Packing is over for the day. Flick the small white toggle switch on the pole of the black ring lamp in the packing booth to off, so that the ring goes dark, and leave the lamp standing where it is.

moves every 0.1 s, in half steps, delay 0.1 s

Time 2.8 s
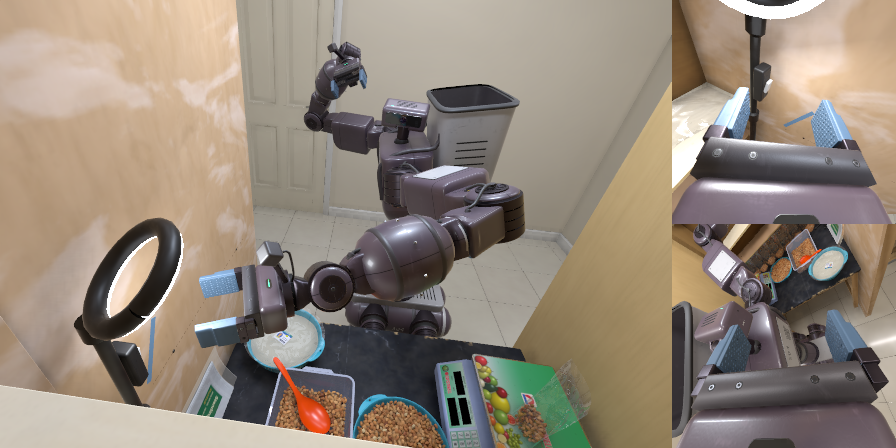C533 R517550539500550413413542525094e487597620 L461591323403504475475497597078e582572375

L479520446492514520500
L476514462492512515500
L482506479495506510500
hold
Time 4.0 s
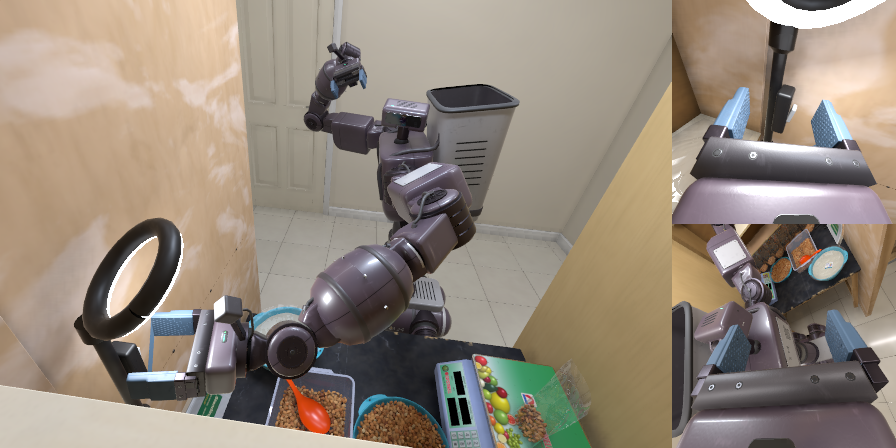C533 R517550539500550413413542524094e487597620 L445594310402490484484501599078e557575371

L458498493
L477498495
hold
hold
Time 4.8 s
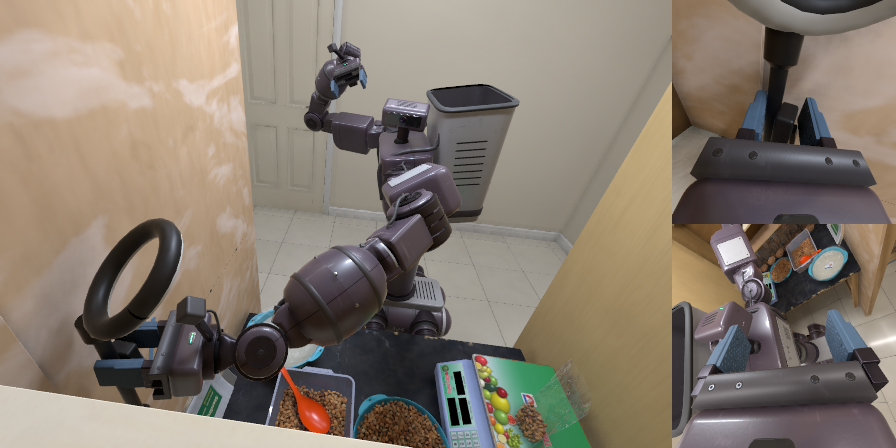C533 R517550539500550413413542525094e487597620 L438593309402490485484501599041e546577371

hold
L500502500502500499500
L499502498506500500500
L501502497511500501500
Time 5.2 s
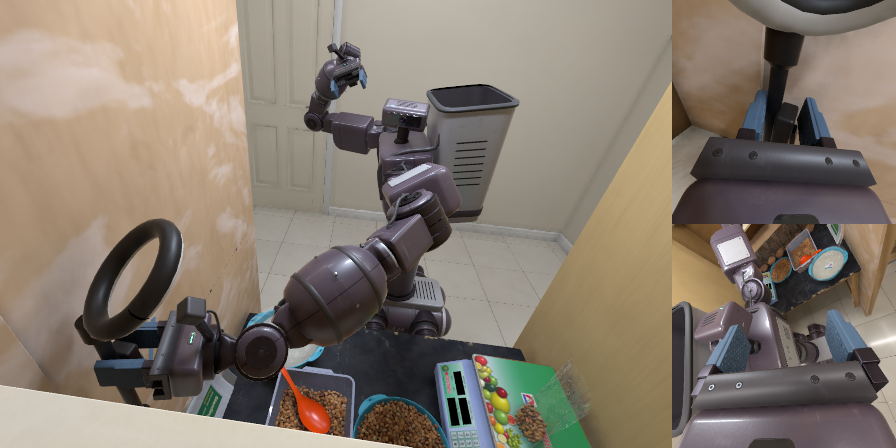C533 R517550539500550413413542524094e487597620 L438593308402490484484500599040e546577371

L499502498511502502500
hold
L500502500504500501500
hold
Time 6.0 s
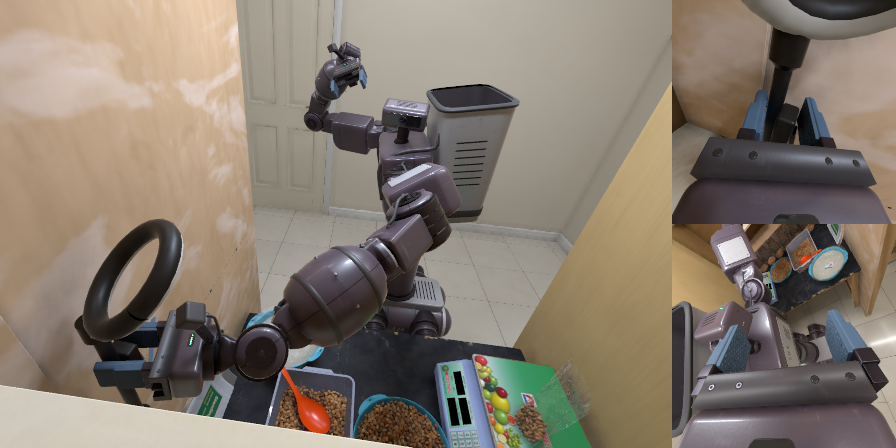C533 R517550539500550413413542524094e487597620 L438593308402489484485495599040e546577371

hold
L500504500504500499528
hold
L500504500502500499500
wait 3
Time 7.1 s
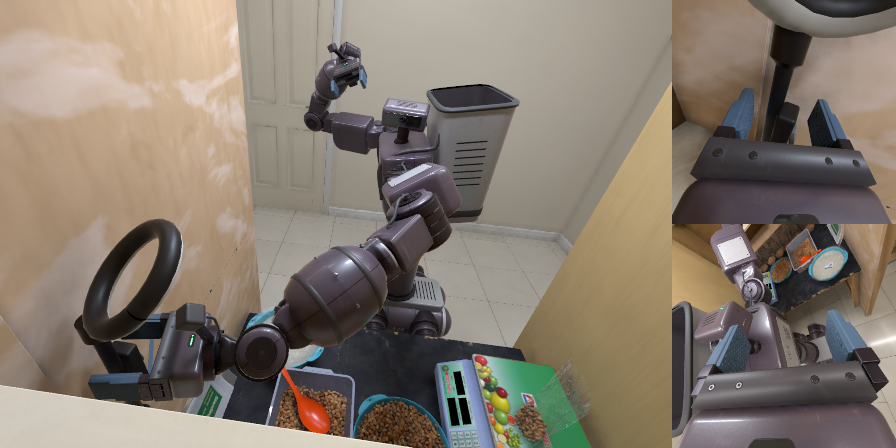C533 R517550539500550413413542524094e487597620 L438594308402490484485494599068e546577371

L554500505501500491500
L576504506502500480500e582482500
L588504504501500472500e590476505
L594506502502500468500e583464514
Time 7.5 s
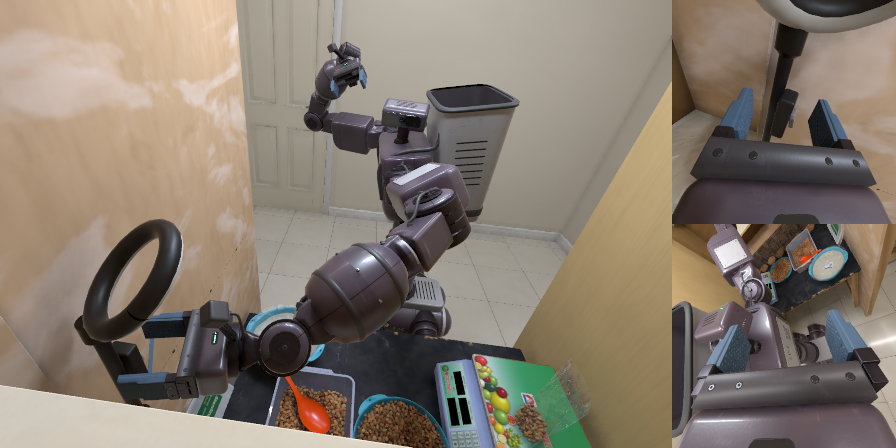C533 R517550539500550413413542524094e487597620 L447594309401497484484494599077e557574371

L592506498502502463500e565450522
L594506496504502463500
L596506491502502463500
L597506486503500465500
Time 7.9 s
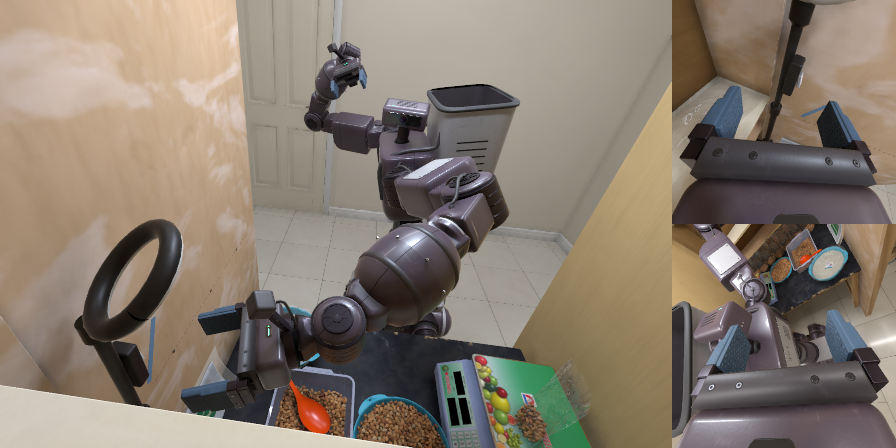C533 R517550539500550413413542524094e488597620 L467595309403521485483496599094e572565375

L594504483503500465500
L589504482504500467500
L580504481503502472500e482456527
L562504483503502478500e474466522
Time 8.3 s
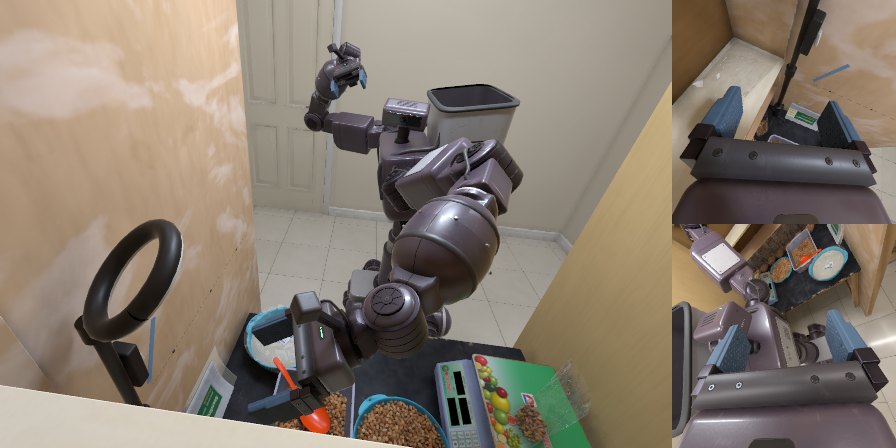C533 R517550539500550413413542524094e488597620 L486596306412544485483498598094e575553382

L540502487501500485500e475478515
L519500494
L506500498499500498500
hold
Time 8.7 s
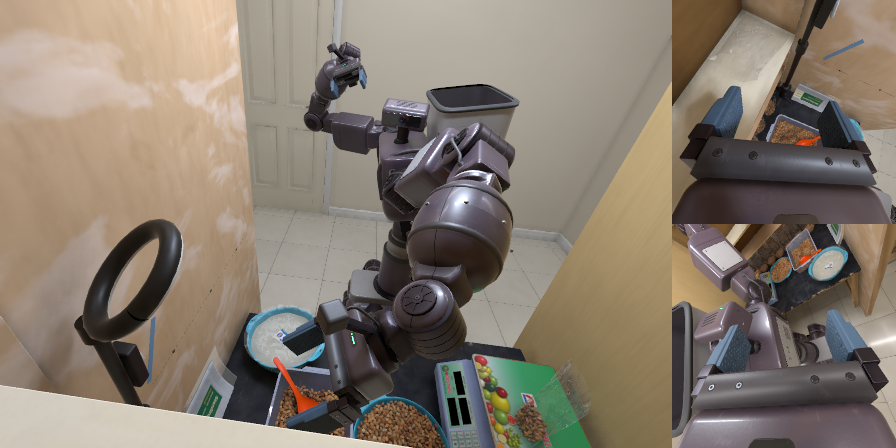C533 R517550539500550413413542524094e487597620 L496596303417554486483499598094e570548385

hold
hold
hold
hold
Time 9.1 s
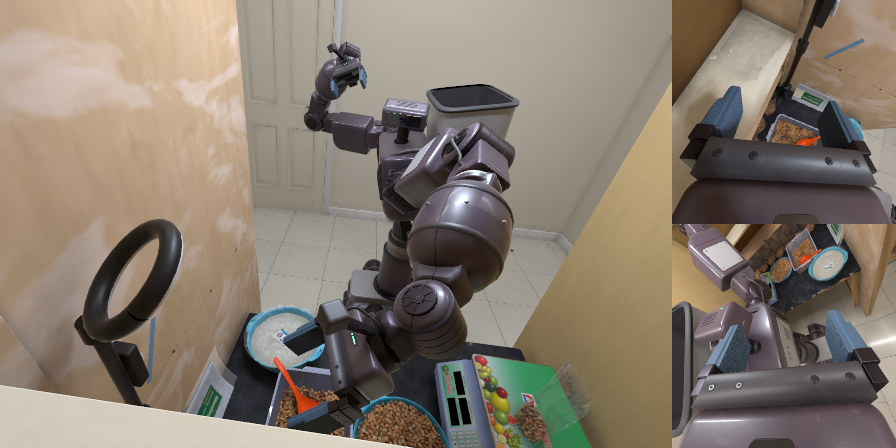C533 R517550539500550413413542524094e487597620 L496597303417554486483499599094e570549385

hold
hold
hold
hold
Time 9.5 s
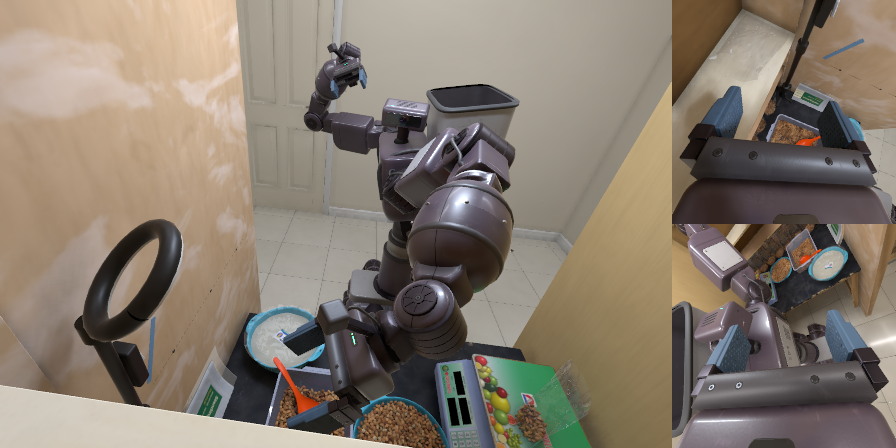C533 R517550539500550413413542524094e487597620 L496597303417554486483499599094e570549385

hold
hold
hold
hold
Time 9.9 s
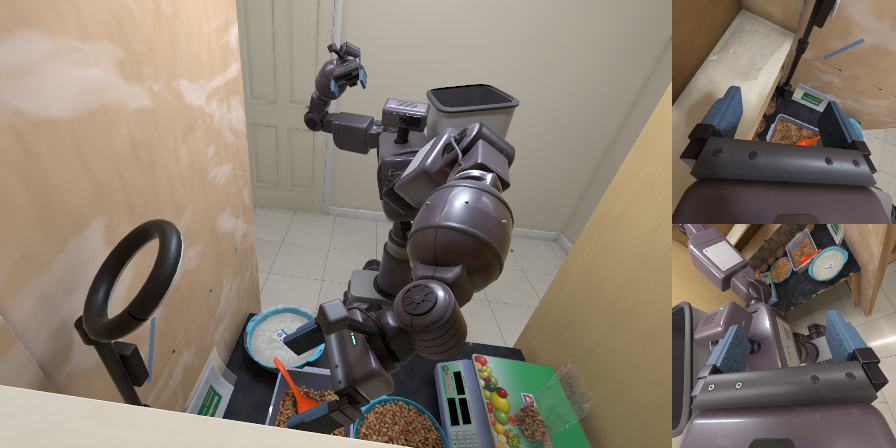C533 R517550539500550413413542524094e487597620 L496597303417554486483499599094e570549385

done
